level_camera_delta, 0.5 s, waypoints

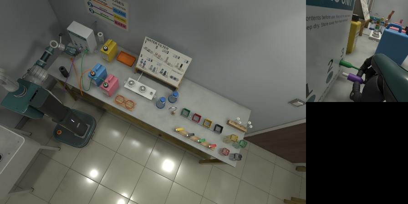R -525 1536 1020, 40 86 31, 87 -25 -42, 1, tips 18 36 105, 18 60 107, 7 45 63, -10 43 56, -22 42 51. Base. Camera 2400, 12 94 33, 99 -12 0

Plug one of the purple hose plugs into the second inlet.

R500500500500500500499t502521487i505479486 B500500500
